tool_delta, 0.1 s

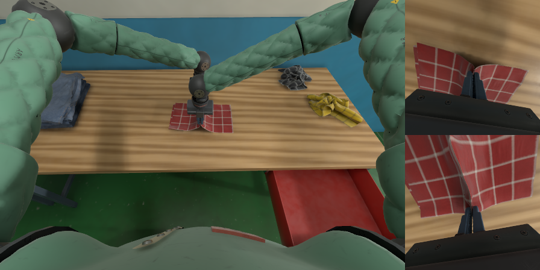R -10 634 523, -1 100 0, 100 1 -3, 5. L -6 636 673, 0 100 -6, 100 0 -2, 3. Base. Head 0 54. Camera 1496, 0 82 57, 100 0 0

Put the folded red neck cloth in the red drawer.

R500500482500500500502 L499501480500500500497 E500499
